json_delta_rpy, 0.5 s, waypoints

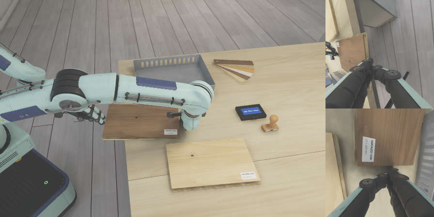R 566 -750 17, 33 25 -91, 72 55 41, 0, tips 0 23 171, 15 32 192, -15 31 192. L 376 -418 10, 37 -52 -77, -45 62 -64, 0, tips 0 -23 171, 15 -27 191, -15 -25 191. Camera -46 -1057 777, 59 41 -70, 57 -82 1

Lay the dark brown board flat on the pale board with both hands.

{"right": {"position": {"x": -8.7, "y": 9.9, "z": -2.2}, "rotation": {"roll": -0.2, "pitch": 0.3, "yaw": -0.4}, "thumb": {"thumb_x": 0.0, "thumb_y": 17.8, "thumb_z": -12.5}, "index": {"index_x": 0.0, "index_y": -7.2, "index_z": -1.0}, "middle": {"middle_x": 0.0, "middle_y": -15.1, "middle_z": -4.2}}, "left": {"position": {"x": 7.5, "y": -10.1, "z": -0.2}, "thumb": {"thumb_x": 0.0, "thumb_y": -18.1, "thumb_z": -16.3}, "index": {"index_x": 0.0, "index_y": 8.2, "index_z": -1.4}, "middle": {"middle_x": 0.0, "middle_y": 7.0, "middle_z": -0.4}}}
